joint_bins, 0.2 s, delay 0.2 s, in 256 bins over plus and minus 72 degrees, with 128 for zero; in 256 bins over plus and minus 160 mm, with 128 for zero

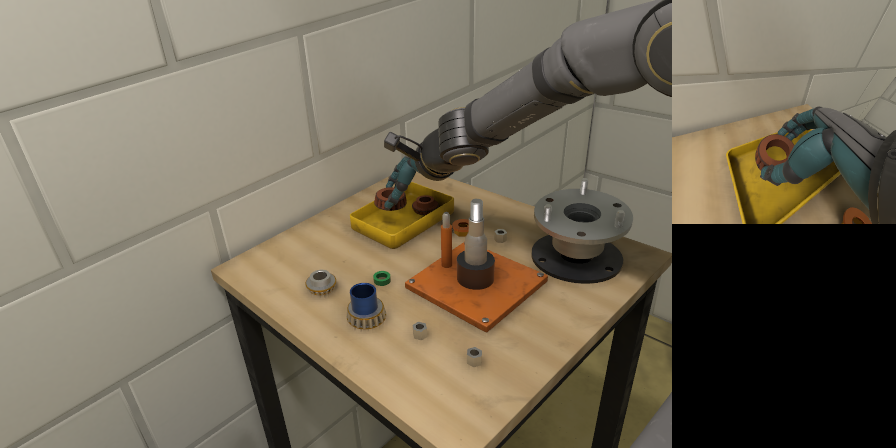R joints -12 34 -14 95 128 -8 -63, 655 -7 62, 46 35 -82, 60 -80 0, 46, tips 12 10 105, 20 68 105, 5 69 106. Torso joints 449. Base. Camera 67 562 504, 69 -52 -51, -65 -75 -12

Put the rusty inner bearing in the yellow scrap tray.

122 133 120 128 128 133 133 100 128 128 128 128 128 128 128 128 128 128 128 128 128
